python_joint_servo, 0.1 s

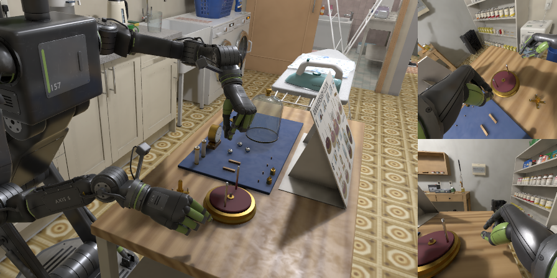R joints 13 13 -15 105 4 -38 51, 590 -128 76, 58 50 -64, 82 -36 46, 0, tips 15 37 124, 16 57 126, 6 44 75, -10 40 66, -21 39 59. L joints 74 44 -67 97 76 -61 28, 550 113 167, -8 -26 -96, -89 45 -5, 0, tips 15 -38 124, 17 -50 125, 6 -44 71, -10 -40 63, -21 -39 57. Torso joints 436. Base. Camera 814 -677 596, -34 81 -47, 91 41 6
right.servo_j([0.221, 0.227, -0.258, 1.838, 0.076, -0.668, 0.893])
right.gripper.move(0.000)
right.move_thumb(0.015, 0.037, 0.124)
right.move_index(0.016, 0.057, 0.126)
right.move_middle(0.006, 0.044, 0.075)
right.move_ring(-0.010, 0.040, 0.066)
right.move_little(-0.021, 0.039, 0.059)
left.servo_j([1.291, 0.768, -1.168, 1.689, 1.332, -1.060, 0.491])
left.gripper.move(0.000)
left.move_thumb(0.015, -0.038, 0.124)
left.move_index(0.017, -0.050, 0.125)
left.move_middle(0.006, -0.044, 0.071)
left.move_ring(-0.010, -0.040, 0.063)
left.move_little(-0.021, -0.039, 0.057)
torso.move(0.436)
base.move(0.000, 0.000, 0.000)

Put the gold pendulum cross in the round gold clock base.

right.move_ring(-0.010, 0.041, 0.066)
left.servo_j([1.259, 0.754, -1.185, 1.778, 1.284, -1.049, 0.547])
left.gripper.move(0.013)
left.move_thumb(0.015, -0.027, 0.124)
left.move_index(0.015, -0.067, 0.125)
left.move_middle(0.006, -0.044, 0.073)
left.move_ring(-0.010, -0.040, 0.065)
left.move_little(-0.021, -0.039, 0.059)
